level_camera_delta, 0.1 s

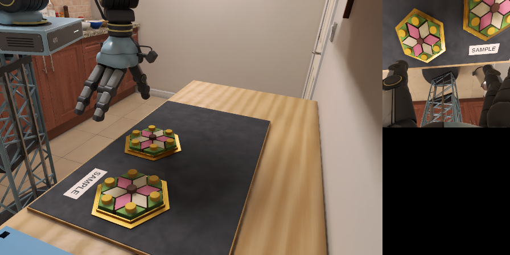R -167 294 704, 0 100 0, -49 0 -87, 152, tips 0 -93 176, 30 125 157, 0 91 178, -30 124 157. Camera 478, 2 46 89, 100 -5 0

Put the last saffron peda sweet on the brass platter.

done
